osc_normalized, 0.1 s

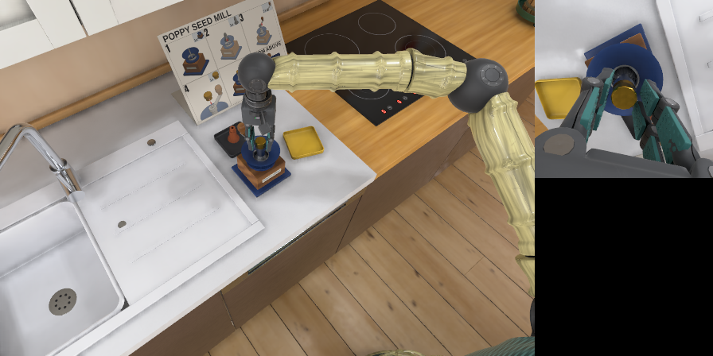R 864 -204 158, -1 -1 -100, 83 56 -2, 36. Camera 469 263 908, 34 -43 -84, -78 -62 0

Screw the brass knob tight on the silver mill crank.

[0.004, 0.002, 0.001, 0.009, 0.009, 0.311, 0.36]
